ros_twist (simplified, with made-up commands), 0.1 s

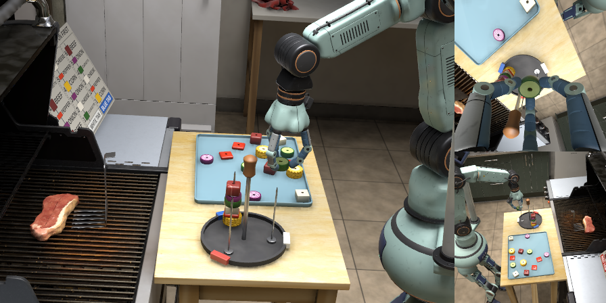R 311 258 1137, 4 0 -100, -72 69 -3, 33, tips 0 -25 146, 21 13 146, -21 12 146. Base. Camera 18 1499 1832, 28 -83 -47, -94 -35 6

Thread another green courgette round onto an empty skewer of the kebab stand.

twist: {linear: {x: -0.026, y: 0.143, z: 0.080}, angular: {x: 0.01, y: -0.07, z: 0.08}}
gripper: {position: 0.019}
thumb: {thumb_x: 0.000, thumb_y: 0.000, thumb_z: 0.000}
index: {index_x: 0.000, index_y: 0.000, index_z: 0.000}
middle: {middle_x: 0.000, middle_y: 0.000, middle_z: 0.000}
cmd_vel: {linear: {x: 0.000, y: 0.000}, angular: {z: 0.00}}
